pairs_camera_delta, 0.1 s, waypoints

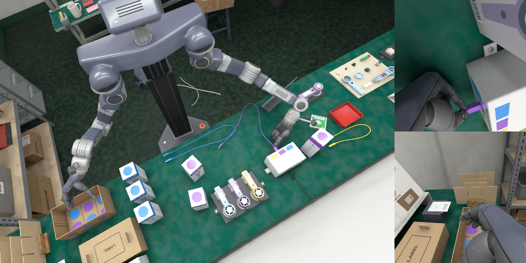R -492 298 887, 34 88 32, -93 37 -6, 93, tips 15 -7 124, 21 101 125, 3 100 125, -13 101 122, -27 98 106. L 417 71 1103, -63 76 -17, -20 -37 -91, 0, tips 13 -42 123, 17 -53 124, 7 -44 67, -10 -41 60, -22 -41 54. Base. Camera 1111, -12 -43 -90

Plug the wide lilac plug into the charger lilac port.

R: position x=-1 y=+0 z=+0 rotation rx=-0.1 ry=-0.4 rz=-0.7 grip=+1 thumb thumb_x=+0 thumb_y=+0 thumb_z=+0 index index_x=+0 index_y=+0 index_z=+0 middle middle_x=+0 middle_y=+0 middle_z=+0 little little_x=+0 little_y=+3 little_z=-1 | L: position x=+6 y=-16 z=-7 rotation rx=-1.4 ry=-0.4 rz=-0.4 grip=+12 thumb thumb_x=+2 thumb_y=+15 thumb_z=+2 index index_x=-1 index_y=-13 index_z=+1 middle middle_x=+0 middle_y=+1 middle_z=+6 ring ring_x=+0 ring_y=+1 ring_z=+5 little little_x=+1 little_y=+1 little_z=+3
